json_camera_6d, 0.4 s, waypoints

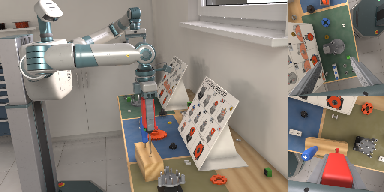R 18 103 1119, 7 96 27, 21 25 -94, 42. L -43 -248 1934, 7 96 28, -100 7 -2, 83. Base. Camera 606, -6 -96 -28
{"right": {"position": [0.018, 0.103, 1.119], "rotation": [0.975, -0.125, 0.184, 0.211, 0.254, -0.944], "gripper": 0.042}, "left": {"position": [-0.043, -0.248, 1.934], "rotation": [0.041, 0.275, -0.961, -0.997, 0.074, -0.022], "gripper": 0.083}, "base": [0.000, 0.000, 0.000]}

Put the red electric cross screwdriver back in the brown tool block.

{"right": {"position": [0.018, 0.117, 1.123], "rotation": [0.975, -0.124, 0.185, 0.211, 0.254, -0.944], "gripper": 0.020}, "left": {"position": [-0.043, -0.248, 1.935], "rotation": [0.042, 0.275, -0.961, -0.997, 0.074, -0.022], "gripper": 0.083}, "base": [0.000, 0.000, 0.000]}
